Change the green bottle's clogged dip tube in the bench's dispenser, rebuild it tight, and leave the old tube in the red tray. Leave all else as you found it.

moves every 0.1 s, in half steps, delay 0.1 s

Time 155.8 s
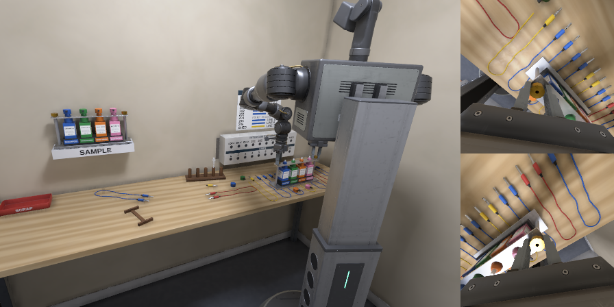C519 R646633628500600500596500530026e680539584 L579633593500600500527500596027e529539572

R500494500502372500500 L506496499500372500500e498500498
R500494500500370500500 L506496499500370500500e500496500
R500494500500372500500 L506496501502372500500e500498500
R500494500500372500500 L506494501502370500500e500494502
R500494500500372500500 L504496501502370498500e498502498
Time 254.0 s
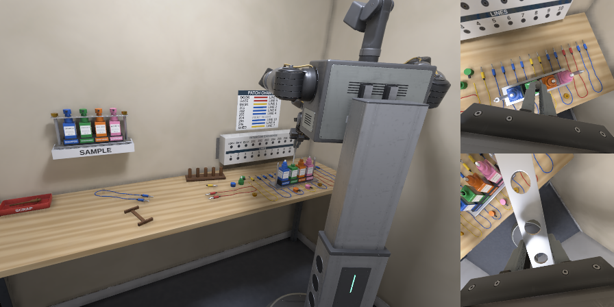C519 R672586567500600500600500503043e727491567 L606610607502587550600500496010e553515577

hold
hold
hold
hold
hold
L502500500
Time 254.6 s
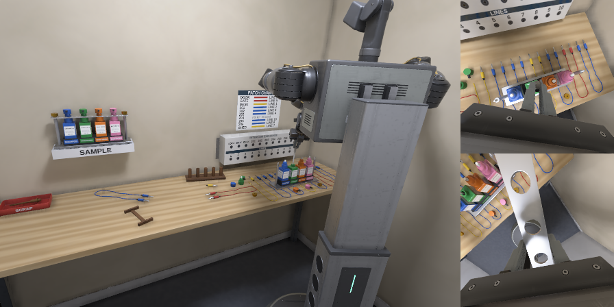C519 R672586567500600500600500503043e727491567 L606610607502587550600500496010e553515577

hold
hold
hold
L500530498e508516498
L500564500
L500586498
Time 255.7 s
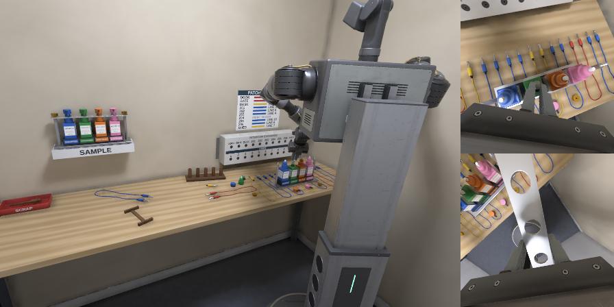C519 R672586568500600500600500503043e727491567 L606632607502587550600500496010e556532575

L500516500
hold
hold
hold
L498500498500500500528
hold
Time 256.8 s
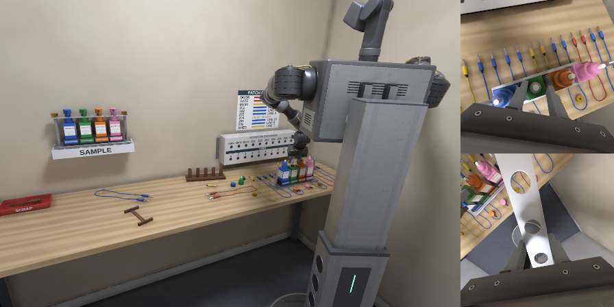C519 R672586567500600500600500503043e727491567 L606635607502587550600500496038e556534575

L500472500
L500450500500504500500
L500448500500518500500e478448511
L502460500500534500500
L500480500500528500500
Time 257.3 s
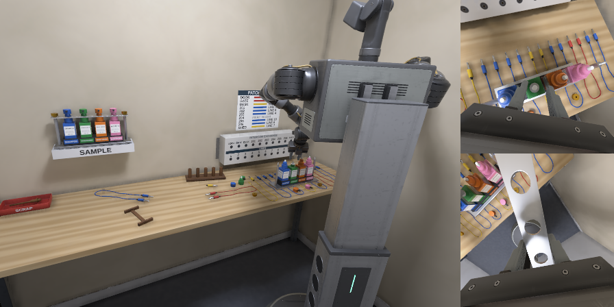C519 R672586567500600500600500503043e727491567 L606627607506587550599500488038e552526576

hold
L500498500
hold
hold
L500500500
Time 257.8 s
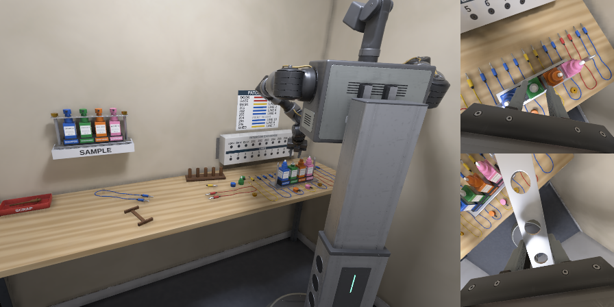C519 R672586568500600500600500503043e727491567 L606625607511587549598500479038e550524576

hold
hold
hold
hold
L479482498500500500512
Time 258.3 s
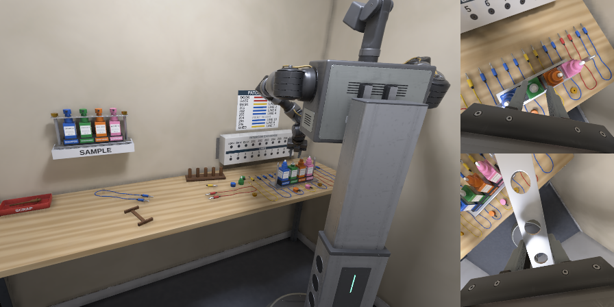C519 R672586567500600500600500503043e727491567 L606625607511587549598500479038e550524576

L456468495
L423472491e415482493
L400488488e386502482
L385500487e376504474
L385502487e374508465
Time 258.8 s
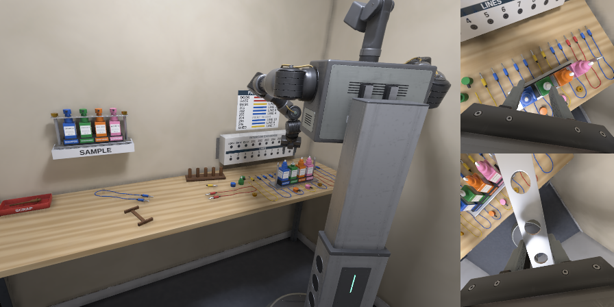C519 R673586567500600500600500503043e727491567 L590620605511587549598500479050e529521573

L387504486e372516453
L387504486e379512445
L387502486e386502440
L387502486e387508429
L385502487e390510421
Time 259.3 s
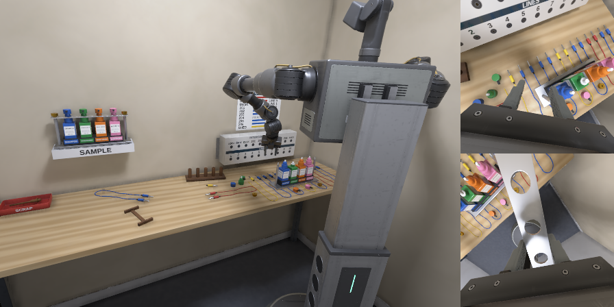C519 R672586567500600500600500503043e727491567 L562621602511587549598500479050e500523559

L385504487e400504418
L387508486e415498422
L391518488e430502427
L408544490e450528437
L427572493e469552449
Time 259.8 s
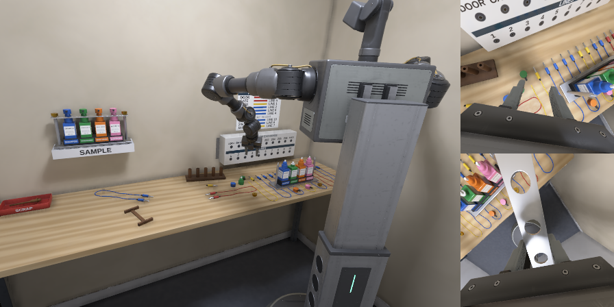C519 R672586567500600500600500503043e727491567 L535624599511587549598500479050e480526541

L456596493500502500500e498564478
L481606496
L496602499
L502588500
L504556499
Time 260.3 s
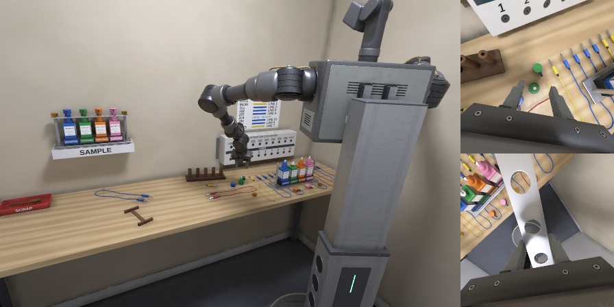C519 R672586568500600500600500503043e727491567 L526647598511587548598500478050e483541539

hold
hold
hold
hold
L500524500
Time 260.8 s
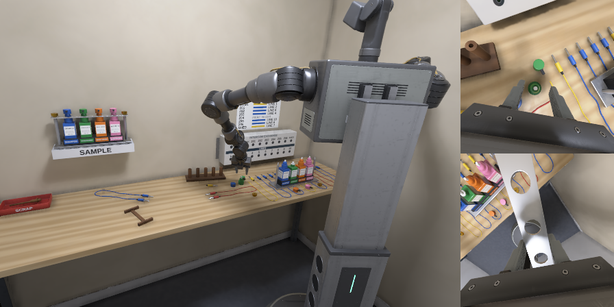C519 R672586567500600500600500503043e727491567 L527652598511587549598500478050e485543539

L502550500
L502566500
L502564500
L500558500
L500548498e528532507
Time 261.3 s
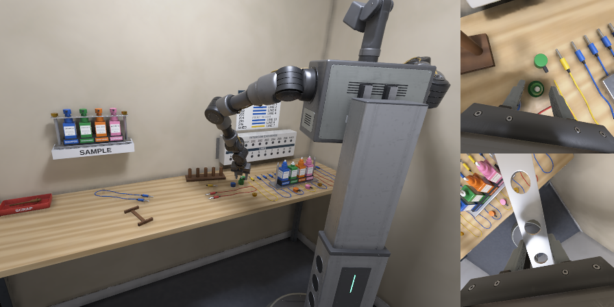C519 R672586567500600500600500503043e727491567 L527665598511587549598500478050e491553540

L500526498
L500510498
hold
hold
L500502500500500500460
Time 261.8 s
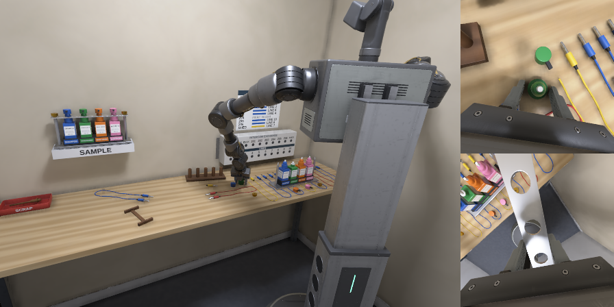C519 R672586567500600500600500503043e727491567 L527669598511586549598500478050e493555541

L500502500500500500460
L500502500500500500460
L500502500500500500460
L498502500500500500490
L498502500500500500490
L498502500500500500490
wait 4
L498472500
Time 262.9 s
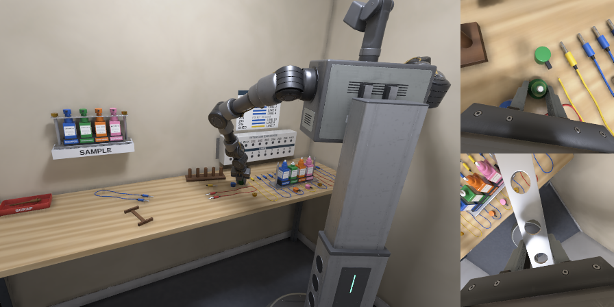C519 R672586567500600500600500503043e727491567 L527669598511586549598500478034e493556541

L498438500
L500404502
L502390500
L502382498
L502380500e461420490
